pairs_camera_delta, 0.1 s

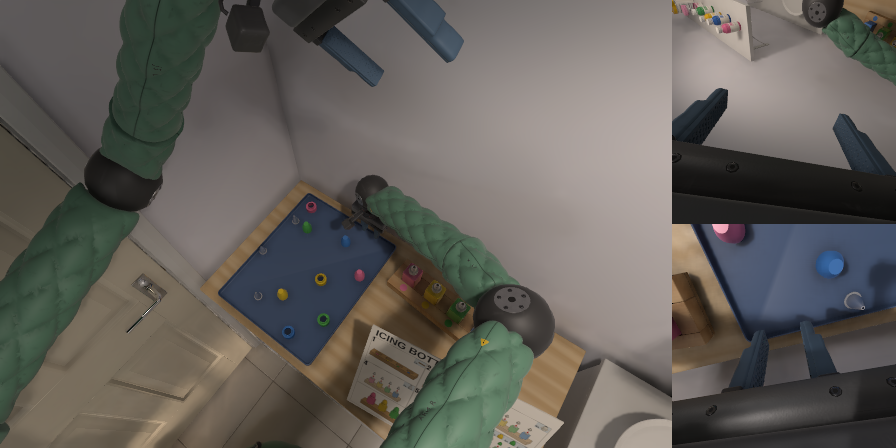R 107 20 1203, 6 49 87, -77 -53 36, 34. L 64 -157 378, 76 46 45, -44 -14 89, 110. Base. Camera 1169, -6 -49 -87

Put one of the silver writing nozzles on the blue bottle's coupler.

R: position x=-33 y=-22 z=+36 rotation rx=+0.4 ry=-0.4 rz=-1.0 | L: position x=-1 y=+0 z=+0 | base forward=+0 left=+0 turn_left=+0.0
